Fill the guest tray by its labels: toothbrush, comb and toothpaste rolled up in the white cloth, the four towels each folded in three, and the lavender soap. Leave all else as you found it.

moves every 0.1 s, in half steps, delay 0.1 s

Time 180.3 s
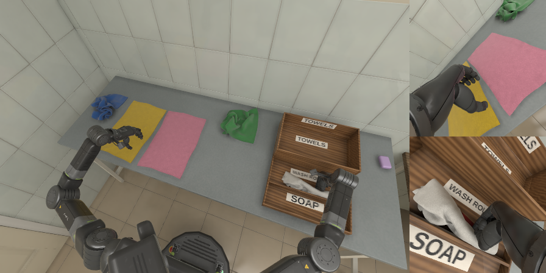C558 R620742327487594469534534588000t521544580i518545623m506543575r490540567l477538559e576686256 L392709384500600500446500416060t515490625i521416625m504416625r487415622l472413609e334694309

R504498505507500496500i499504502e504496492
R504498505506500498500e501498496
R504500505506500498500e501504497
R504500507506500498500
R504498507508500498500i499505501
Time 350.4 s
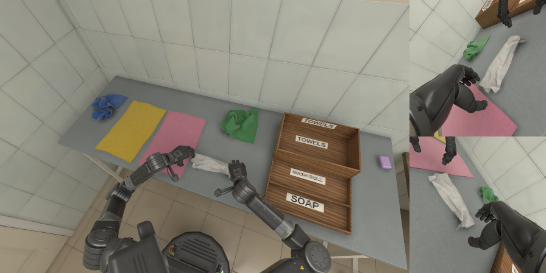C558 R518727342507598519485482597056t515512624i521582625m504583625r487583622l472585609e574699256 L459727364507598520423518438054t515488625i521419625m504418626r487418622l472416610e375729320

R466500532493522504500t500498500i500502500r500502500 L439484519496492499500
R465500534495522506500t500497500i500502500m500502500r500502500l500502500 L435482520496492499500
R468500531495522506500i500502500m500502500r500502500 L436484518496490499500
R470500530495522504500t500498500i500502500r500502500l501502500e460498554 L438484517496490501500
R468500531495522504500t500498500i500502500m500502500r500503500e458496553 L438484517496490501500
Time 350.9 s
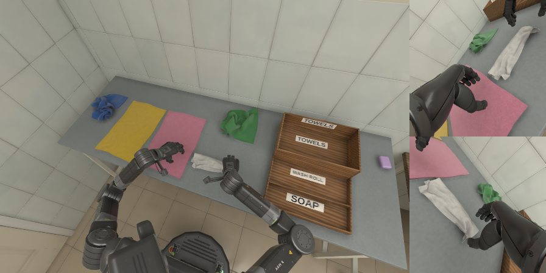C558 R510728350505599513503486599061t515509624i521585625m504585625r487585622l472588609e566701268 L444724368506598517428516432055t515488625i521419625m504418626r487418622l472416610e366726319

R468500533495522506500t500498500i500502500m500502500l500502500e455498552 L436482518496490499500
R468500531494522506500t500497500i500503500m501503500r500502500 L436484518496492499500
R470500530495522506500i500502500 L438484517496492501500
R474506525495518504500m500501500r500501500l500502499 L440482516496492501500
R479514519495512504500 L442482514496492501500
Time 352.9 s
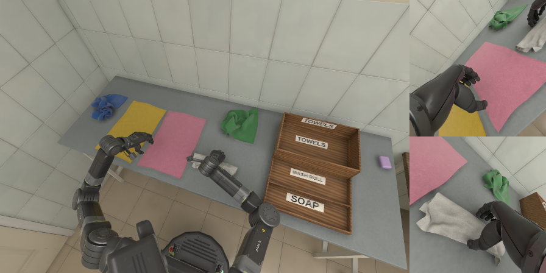C558 R494743365500600501536499593068t515505624i521588625m504588625r487589622l473587610e543707286 L406715379503600508442509419055t515488625i521419625m504418626r487418622l472416610e345714312

R501502497
hold
hold
hold
hold
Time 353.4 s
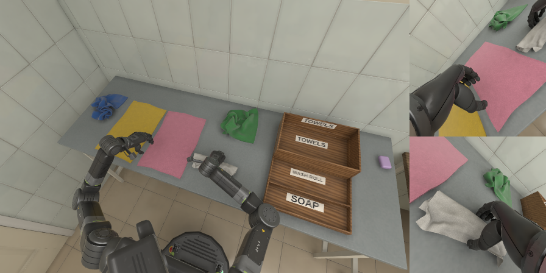C558 R494744365500600501536499593068t515505624i521588625m504588625r487589622l473587610e543707286 L406715379503600508442509419055t515488625i521419625m504418626r487418622l472416610e345714312

R501496497 L503498497
hold
hold
hold
R501500497498500501500t500503500i500499500r500495500l499499499
R501500497496500501500t500504500m500499500r500494500l499498499
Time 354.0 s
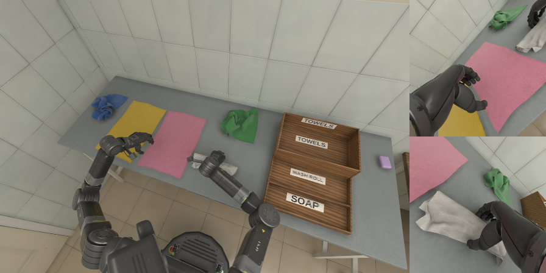C558 R495744365500600501536499593068t515505624i521588625m504588625r487589622l473587610e543707286 L407715379503600508442509419055t515488625i521419625m504418626r487418622l472416610e345714312

R501500497496500501500t500501500i500499500m501500500r500496500l499500499
Rt500503500i500498500m500498500r500497500l500499499
hold
Rm500498500
Rt500502500i500498500m500498500r500498500l500498500
R501498497t500502500m500497500
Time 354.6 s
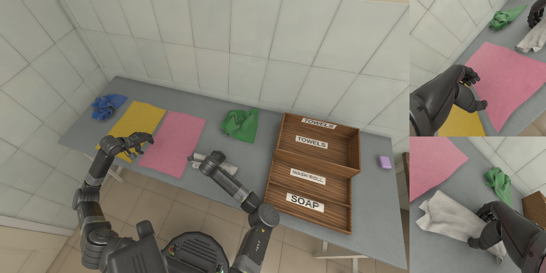C558 R495744365500600499536501593061t515510624i521585625m504587625r487581622l473583609e542707287 L407715379503600508442509419055t515488625i521419625m504418626r487418622l472416610e345714312

Ri500498500r500498500l500498500e501492502
Rt500502500i500498500r500498500
Rt500502500i500498500m500498500l500498500
Rt500502500i500498500m500498500r500498500
Rt500502500l500498500
Rt500502500i500498500m500498500r500498500
Ri500498500m500498500l500498500
Rt500502500i500498500r500498500
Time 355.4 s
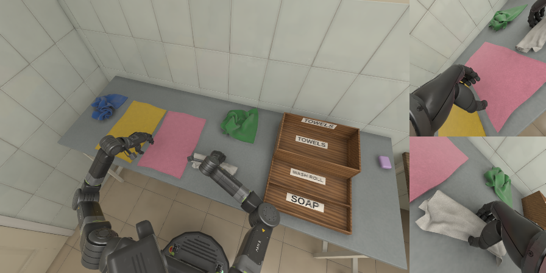C558 R495744365500600499536501593051t515515624i521581625m504582625r487577622l473579609e543706287 L407715379503600508442509419055t515488625i521419625m504418626r487418622l472416610e345714312

Ri500498500m500498500
Rt500502500i500498500r500498500l500499500
Ri500498500m500498500l500498500
Rt500502500i500498500r500498500
Ri500498500m500498500l500498500
Rt500502500i500498500r500498500
Ri500498500
Rt500502500i500498500m500499500l500499500
Ri500498500m500498500r500499500l500498500
Rt500502500i500498500r500498500
Ri500497500
Rt500502500m500499500l500499500
Rm500499500r500499500l500498500
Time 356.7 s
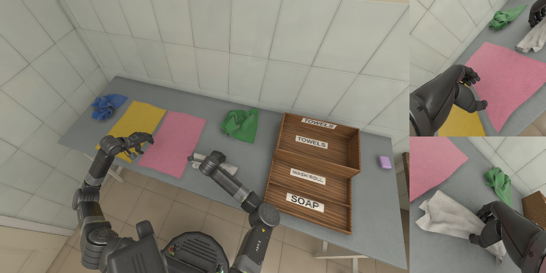C558 R495744365500600499536501593040t515520624i521576625m504576625r487571622l472573609e543706287 L407715379503600508442509419055t515488625i521419625m504418626r487418622l472416610e345714312

Rt500502500i500498500m500498500r500498500
Ri500498500l500498500
R501496497t500502500i500498500m500498500
Ri500498500r500499500l500498500
Rt500502500i500498500m500498500r500498500
Ri500498500l500498500
R501498497502500499500t500502500i500498500m500498500
Ri500498500r500498500
Rt500502500i500498500m500498500l500499500
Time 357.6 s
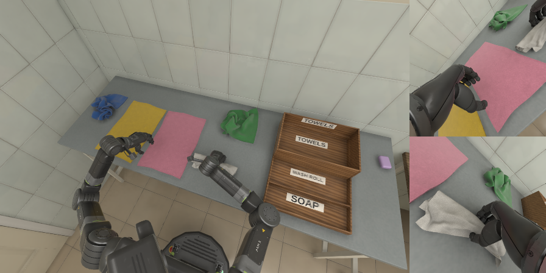C558 R495744365500600499536501593034t516523624i521572625m504573625r488568622l472570609e543706287 L407715379503600508442509419055t515488625i521419625m504418626r487418622l472416610e345714312

Rt500502500l500498500
Rt500503500i500498500m500498500r500499500
Rt500503499i500498499r500498500l500498500
Ri500497499m500498500
Rl500498500
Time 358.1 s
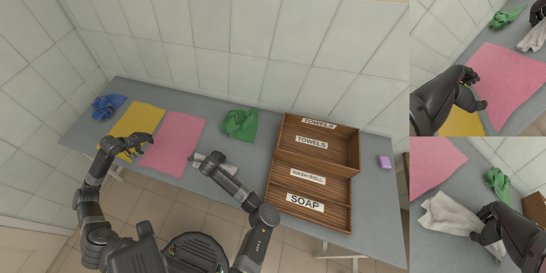C558 R495744365500600499536501593029t516526624i521570625m504570625r488565622l472567609e543706287 L407715379503600508442509419055t515488625i521419625m504418626r487418622l472416610e345714312

Ri500498500
hold
R501496497
R501494497
R501490497
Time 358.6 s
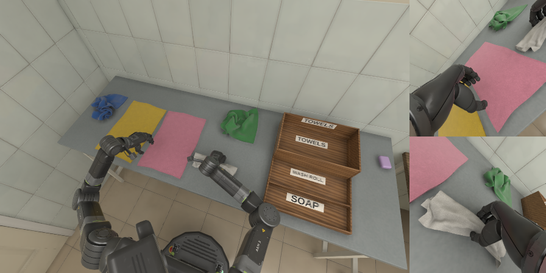C558 R495743365500600499536501593028t516526624i521569625m504570625r488565622l472566609e543706287 L407715379503600508442509419055t515488625i521419625m504418626r487418622l472416610e345714312

R503488497
R503486497
R503486497
R503486497
R505480496502500499500
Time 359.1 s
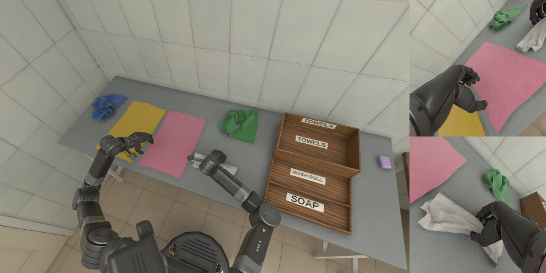C558 R495740365500600499536501593027t516526624i521568625m504569625r488565622l472566609e543705287 L407715379503600508442509419055t515488625i521419625m504418626r487418622l472416610e345714312

R505474496504500499500
R505470494506500498500
R506470494506500498500
R507472496506500498500
R507472496506500498500
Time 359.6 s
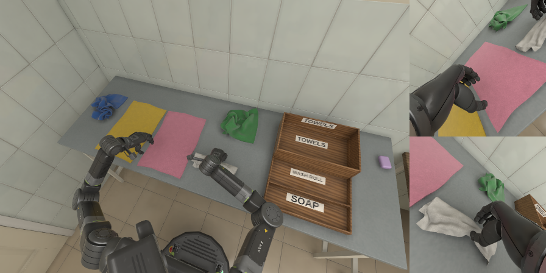C558 R497734364501600504536496593027t516527624i521568625m504569625r488565622l472566609e545703287 L407715379503600508442509419055t515488625i521419625m504418626r487418622l472416610e345714312

R506472494506500498500t499498501i500501500r500502500l500503500
R505476494t500501500i501500500r500499500l501500500
R503484497502500499500m500499500
Rt500502500i500499500r500502500l500502500
R501498497t500500501m500498500
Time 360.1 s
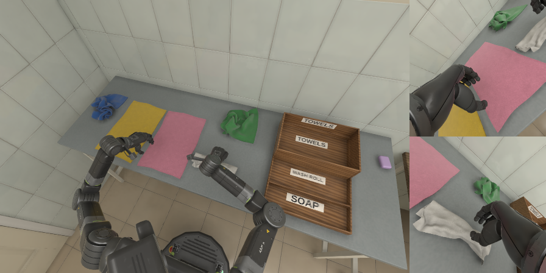C558 R497729364502600507536493593026t516527624i521568625m504569625r488565622l473567609e546701286 L407715379503600508442509419055t515488625i521419625m504418626r487418622l472416610e345714312

Rt500501500m500499500
Rt500499500l500502500
Rt500498500i500501500m500501500r500502500l500502500
R509498495500498500500t499496500i500502500m500502500r500503500l500503500 L519502494t500502500i500498500m500499500r500499500l500499500
R518498490500496500500t500498500r500502500l500502500 L544508493498498501500t501500500i499500500m500500499r500500499l501500500e531516520
R525500486498494501500t500496500i500504500m500504500r500504500l500504500 L563512493t500503500i500497500m500497500r500498500l501498500
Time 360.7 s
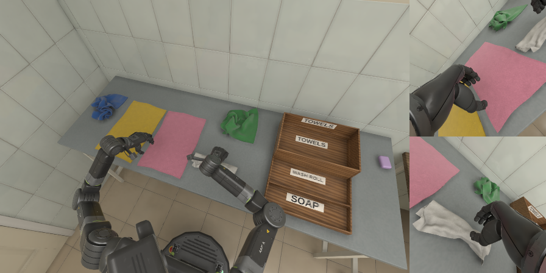C558 R498729364503600507535493593029t515525624i521569625m504569625r487570622l472571609e548701285 L409716378503600508442508419056t515489625i521418625m504418626r487417622l472415610e348716314

R525500486498494501500t500498500i500501500m500502500r500501500l500501500e524494484 L567512492499498503500t500501500i500499500m500499500r500499500l500499500
R526498488498494501500t500495500i500505500m500505500r500505500l500505500 L565512492t500503500i500497500m500497500r500497500l500497500
R523498487498494501500t500498500i500501500m500501500r500501500l500501500 L560512492498500501500t500501500i500499500m500499500r500499500l500499500
R523500487498494501500t500494500i500506500m500505500r500506500l500506500 L562512491498500501500t500503500i500497500m500497500r500497500l500497499
R523500487498494501500t500499500i500501500m500501500r500501500l500501500 L565512492498498501500t500502500i500499500m500499500r500499500l500499500
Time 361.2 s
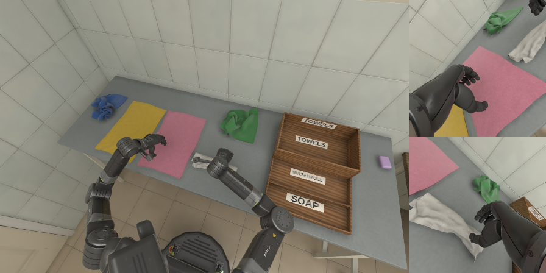C558 R504730361502600505530495595037t515521624i521573625m504573625r487574622l472576609e553701282 L424719377502600506443506418060t515491625i521415625m504415625r487415622l472412610e357719319

R526498488498494501500t500494500i500506500m500506500r500506500l500506500 L563512493t500504500i500497500m500497500r500497500l500497499
R526498488498494501500t500499500i500501500m500501500r500501500l501501500 L562514491498498501500t500502500i500499500m500499500r500499500l500499500
R525498486498494501500t500494500i500506500m500506500r500506500l501506500 L562512491t500503500i500497500m500496500r500496500l500498499
R525500486498494501500t500499500i500501500m500501500r500501500l500501500 L562512491498498501500t500501500m500498500r500498500l500499500
R525500486501494502500t500494500i500506500m500506500r500506500l500505500 L562512491t500503500i500497500m500497500r500496500l500498499
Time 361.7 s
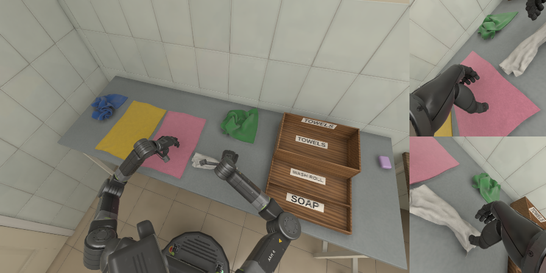C558 R511730358501600503525497597046t515516624i521578625m504578625r487578622l473581610e558701277 L441723376501600504444504417067t515494625i521413625m504413625r487412622l472409609e370722324

R523500487501494502500t500499500i500501500m500501500r500500499l500501500 L563514493498498501500t500502500r500499500l500497499
R523500487498494501500t500494500i500506500m500506500r500506500l500506500 L563514493t500503500i500497500m500497500r500497500l500496499
R524498488497494499500t500499500i500500501m500501500r500501500l500503500 L562514491498500501500i500498500m500498500r500499500
R524498488498494501500t500494500i500505500m500506500r500506500l500505499 L560514492498498501500t500503500i500497500m500497500r500497500l499496499
R523498487498494501500t500494500i500505500m500505500r500506500l500503499 L561512494
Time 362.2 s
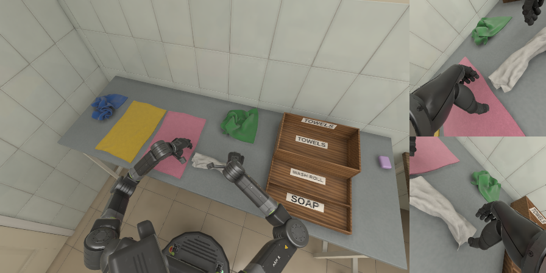C558 R518730355501600502519498598058t515510624i521584626m504584625r487584622l472588610e564701270 L459728374500600502445502416074t515498625i521408625m504408625r487408622l473408608e387724328

R515498489498494501500m500505500r500505500 L544508495
L518502497500500500500l500499500
R499498498
hold
hold
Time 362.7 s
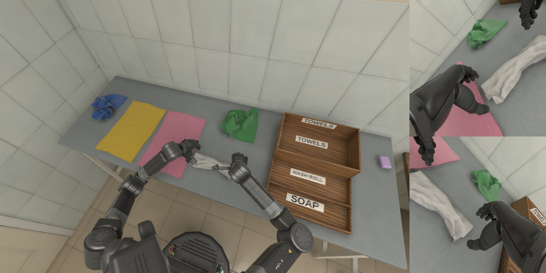C558 R521730353500600501515499599069t515505624i521589625m504589625r487589622l472591609e566700268 L467730373500600501446501416078t515500625i521407626m504407625r487406622l472405607e391724328

hold
hold
R497500499 L497498499
hold
hold
hold
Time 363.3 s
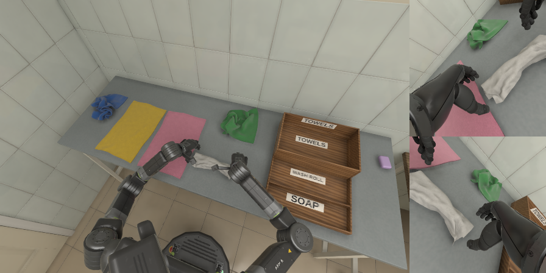C558 R520731353500600501516499599069t515505624i521589625m504589625r487589622l472591609e566701268 L466730373500600501446501416078t515500625i521407626m504407625r487406622l472406608e391724328

R494508502502508506500t500502500i500499500r500498500l500499500 L504512499496492495500t500501500r500501500l500501500
R490522503504516511500t501507500i500497500m500498500r500496500l500497500 L511526501495484489500t500496500i500502500m500501500r500503500
R489528504504520513500t500503500i500498500r500499500l500498500 L513534502494482487500t500499500m500502500r500502500
R488526502504518511500t500503500m500499500r500498500e495518497 L511532503494482487500i500501500m500501500r500502500
R492522500502510508500t500499500i500499500m500498500l500499500 L506526500t500495500i500503500m500503500l499497499
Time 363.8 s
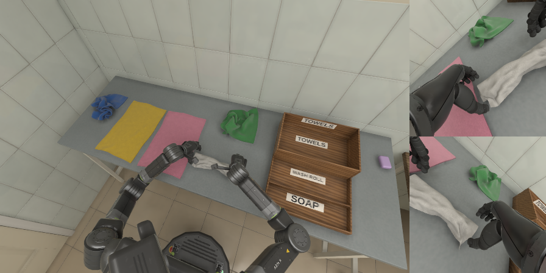C558 R518736354492600504528499596063t515509624i521587625m504588625r487587622l473585610e564705268 L469736374508600497457501410075t515498625i521408625m504408625r487408622l473411609e392729325

R497516499m500498500l499503499 L504518499t501500500i500501500m501500500
R499514498 L499514498t500495500i500503500m500502500
R499514498i500499500 L499514498t500501500i500499500
R499514498 L497514499i500499500m500501500
R499514498 L499514498i500499500
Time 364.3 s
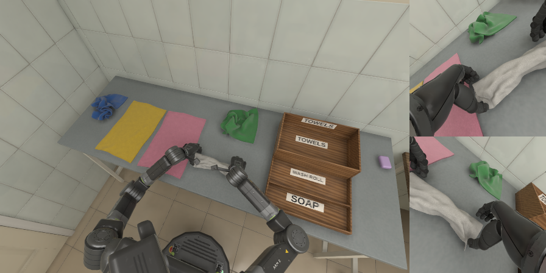C558 R518741354490599504529499596062t515508624i521586625m504586625r487586622l473584611e564707267 L470741374509600497458501409070t515495625i521410625m504410625r487409622l473409609e392730323

R499514498 L499514498
R499512498 L499512498
R499508498 L499508498
hold
Lm500499500
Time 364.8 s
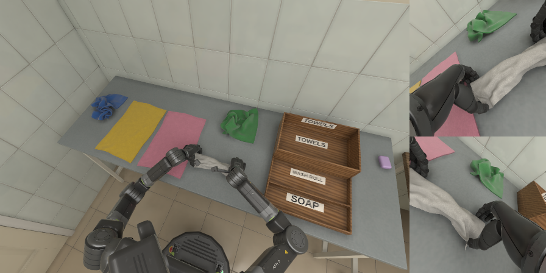C558 R518744354490599504529499596062t515508624i521585625m504586625r487586622l473584611e564708266 L470744374510600497458502409072t515496625i521410625m504410625r487409622l473409609e391732322

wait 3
R497500499t500502500i500499500r500496500l500502499 Lt500498500i500503500m500502501r500503500l500501500
Rt500506500i500497500m500498500r500494500l500498499 Lt500497500i500502500m500501500r500506500l500504501
Rt500511500i500494500m500497500l499498499 Lt500492500i500504500m500503500
R498500501t501512499i500494500m500496500r500496500l499499498 Lt500488500i500505500m500504500r500504500l499502500
Rt501511499i500494500m500495500r500496500l499499498 Li500506500m500505500r500503500l499500499
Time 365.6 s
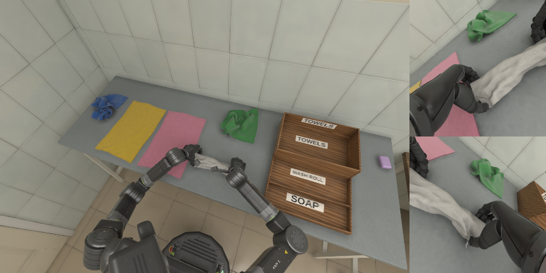C558 R518744354490599504529499596050t515517624i521580625m504584625r487580622l473580611e563709266 L470744374509600497458501409064t515492625i521414625m504412625r487415622l473417611e392732322

Ri500495500m500494500r500495500l500497499 L499502498t501490499i500506500m500505500r500504500l499500498
Rt500503500r500495500l500496500 Lt501491499i500506500m500507500r500506500l499502498
Rt499498500i500499500r500498500l500498500 Li500506500m500507500r500507500l499504498
Rt499494501i500502500m500499500r500502500l500502500 Lt500497500m500507500r500507500l500505499
Rt499492501i500503500r500505500l500505500 L499502496i500503500m500506500r500506500l500505500
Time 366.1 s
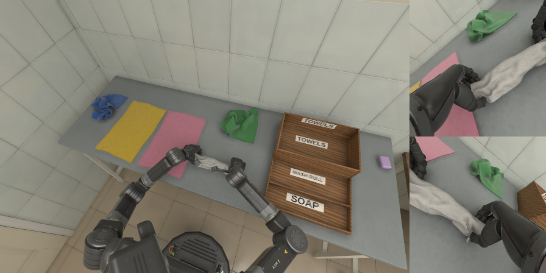C558 R517744355491599505529498596041t515521624i521576625m504579625r487575622l473578609e563709267 L470744374510600497458502409044t516480624i521422625m504420625r487423622l472422609e392732322

Rt500493501i500503500 Lm500505500r500505500l500505500
Rt500495500 Lt499501500i500502500r500504500l500504500
Rt500496500m500500501 Lm500503500r500503500l500503500
Rt500496500 Lr500502500l500502500
Rt500501500i500498500m500499500r500498500l500499500
Rt500506500r500494500l500494500 Lt500502501i500499500m500500501r500498500l500498500
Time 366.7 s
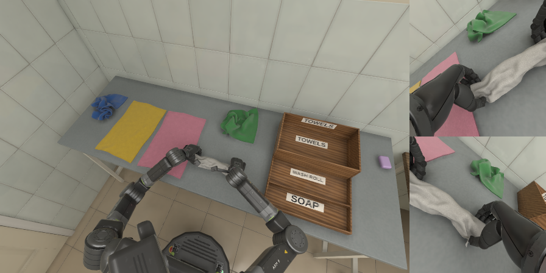C558 R517744355490599504529499596050t515513624i521579625m504579625r487580622l473582610e563709267 L470744374510600497458502409040t515480624i521425625m504425625r487429622l472428609e392732322

Rt500511499i500496500m500498500 Lt500505501i500497500m500497501r500493500l500493500
Rt501513498i500495499 Lt500507501i500495500m500495501r500490500l500492500
R499500498i500495500m500497500r500497500l500497500 Lt500506500m500494500l500493500
Rt500504500m500496500r500497500l500497500 Lt499506500m500494500l500495500
Rt499499501r500496500l500496500
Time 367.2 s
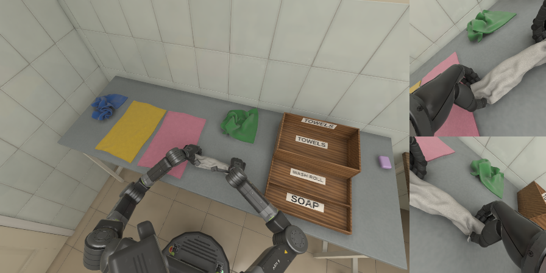C558 R517744355490599504529499596033t516527623i521573625m504577625r487573622l472575610e563709267 L470744374509600497458501409049t515485625i521420625m504421625r487420622l472419609e392732322

Rm500497500r500496500l500496500 Lt499504500m499497501
Rm500498500 Lt500499500i500502500m499501501r500502500l500502500
Rt500497500r500500499l500500499 Lt500495500m500500501r500505500l500506500
Rt500495500i500502500m500500501r500504500l500504500 Lt501489499i500504500m500502500
Rt500493500i500503500m500501500r500507500l500507500 Lt501486498i500505499m500503499
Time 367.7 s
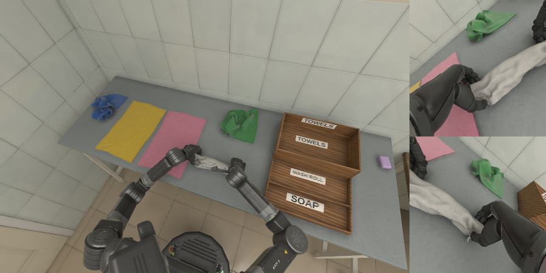C558 R517744355490599504529499596034t515524624i521572625m504574625r487569621l472571609e563709267 L470744374510600497458502409049t515485625i521421625m504420625r487423622l472421609e392732322

Li500506499r500503500l500502500
Rm500502500 Lt500495500m500504500r500504500l500503500
Rt500500501m500501501r500499500l500499500 Ll500503500
Rt500505500i500497500m500500501r500494500l500494500 Lm500503501r500503500l500503500
Rt501510499i500495499m500498500 Lt499501500m500503500r500503500l500503500
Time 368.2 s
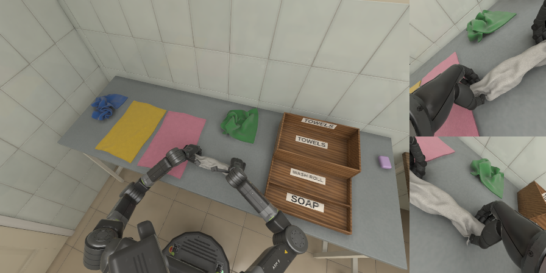C558 R517744355490599504529499596040t515519624i521575625m504574625r487575622l472577609e563709267 L470744374510600498458502409033t516473624i521428625m504423625r487428622l472426609e392732322

Rt501512498i500493499m500497500 Lt499502500r500503500l500503500
Rt501510498m500496499r500497500l500497500 Lm500503500
Ri500496500 Lt500503501i500500501r500500499l500501500
Rt500504500i500497500m500497500r500497500l500497500 Lm500501501r500498500l500499500
Rt500503500i500497500m500497500r500497500 Li500502501m500504501
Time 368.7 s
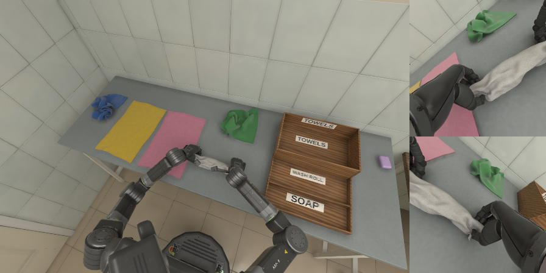C558 R517744355490599504529499596022t516532622i521568624m504571624r487568622l472570609e563709266 L470744374510600498458502409033t515474624i521428625m504425624r487431622l472429609e392732322

Rt500503500i500497500r500497500l500497500 Li501500500m500501500r500499500
Rt499501500m500497500r500497500l500497500 Lt500496499i500503499r500503500l500502500
Rr500497500l500497500 Lt500490498i500505499m500501500l500503500
Rl500497500 Lt500488498i499506499m500502500
Rt500502500i500497500m500498501r500498500
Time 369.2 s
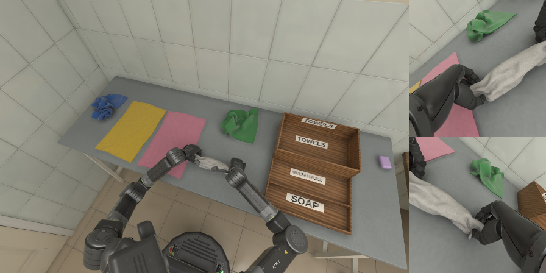C558 R517744355490599504529499596018t516533623i521565625m504568624r487564622l472566609e563709266 L470744374509600497458502409029t516472624i521430625m504427625r487431622l472429609e392732322

Rt500505499i500496499m500497500 Lt500495499i500503500m500503500r500502500l500501500
Ri500495499r500499500 Lt500496499i500503500m500504500r500503500l500502500
Rm500497500r500498500l501498500
Rt500503499i500496499 Li500503500m500503500r500502500l500503500
Rt500501500i500497499m500499500 Lt500498500m500503500r500502500
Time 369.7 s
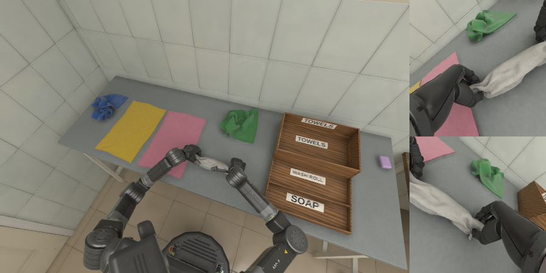C558 R517744355490599504529499596016t515534623i521565625m504565625r487561622l472563609e563709266 L470744374510600498458502409014t516462622i521437624m504431624r487435622l472432609e392732322

Rt500500501l500499500 Lt500498500i500502499l500502500
Rt500499500i500498500 Lt500498500i500502499r500502500l500502500
Rt500499500i500499500m500501500 Lt500500501r500502500l500502500
Rr500499500 Lt500503501i500499501
Rm500501501 Lt500504501i500498501m500500501
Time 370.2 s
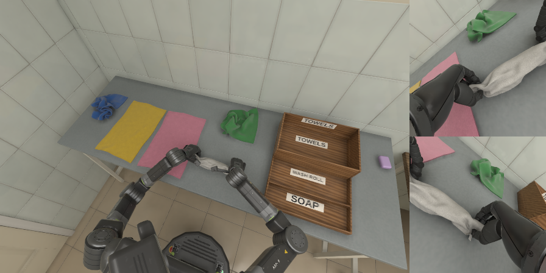C558 R517744355490599504529499596017t515532624i521564625m504564624r487560622l473562609e563709266 L470744374509600497458502409010t516461622i521439624m504433624r487438622l472436609e392732322

Rt500499500 Lt500504501r500501500l500501500
Lt499504501
Li500499501
Lt500503501
Li500499500
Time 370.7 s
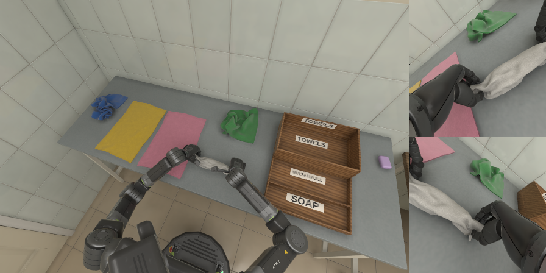C558 R517744355490599504529499596018t515531624i521564625m504564625r487559622l473562609e563709267 L470744374510600498458502409016t515466623i521437625m504433625r487439622l472437609e392732322

Lr500501500l500501500
hold
hold
Rt500504500i500498500m500499500 Lt500496499i500502500m500501500
Rt501509498i500496499 Lt500492498i500505499m500502500
Rt501510498i499495499m500498500 Lt501491497i500505499m500503500
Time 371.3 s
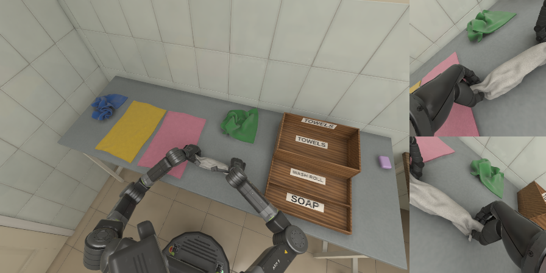C558 R517744355490599504529499596017t515532624i521563625m504564625r487559622l473562609e563709267 L470744374509600497458502409015t515465624i521437625m504433625r487440621l472438609e392732322

Rt501509498l500499500 Li500504499
Lt500496499m500502500
Rt501509497i500493498m500498499r500499500
Ri500492498l500499500 Lr500501500l500501500
Lt500498500i500502500m500502500
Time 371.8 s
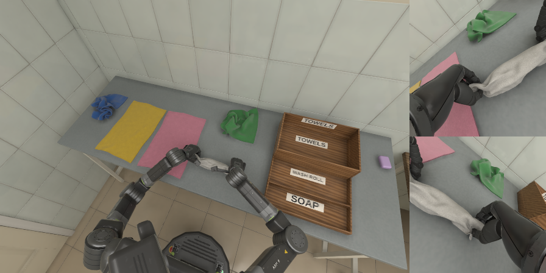C558 R517744355490599504529499596014t515534624i521565625m504563625r487559622l472561609e563709267 L470744374509600497458502409005t516458622i521441624m504436624r487440621l472438609e392732322

Rm500499500r500499500 Lt500498499
Lt500497499i500503499r500501500l500501500
Lm500502500r500502500l500502500
Li500503499
Lr500501500
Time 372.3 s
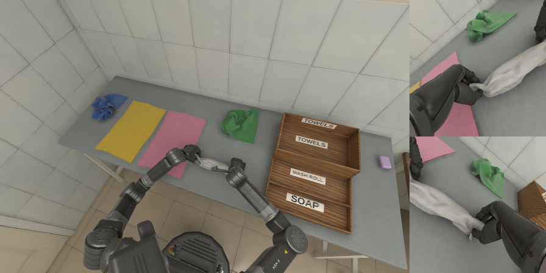C558 R517744355490599504529499596014t515534623i521565626m504562624r488558622l472560609e563709266 L470744374509600497458502409003t516458622i521441624m504437624r487441622l472439609e392732322

hold
R497494499 L499496496
R497488499 L499490496
R499482498 L499484498
R499480498t501508498 L500480500
